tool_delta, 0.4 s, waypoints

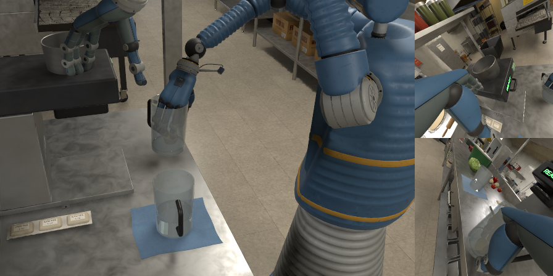R -104 851 1477, -15 99 7, -38 0 -93, 64, tips 27 30 197, 37 120 200, 7 120 200, -22 122 194. L -242 446 1066, 0 100 0, 89 0 -46, 154, tips 26 17 196, 37 -167 198, 7 -168 200, -22 -169 194. Camera 923, 1 52 85, 100 -2 0

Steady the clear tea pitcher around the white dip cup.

R492495447499501501495t500501500i500498500m500497500r500497500 L500500500500500500500
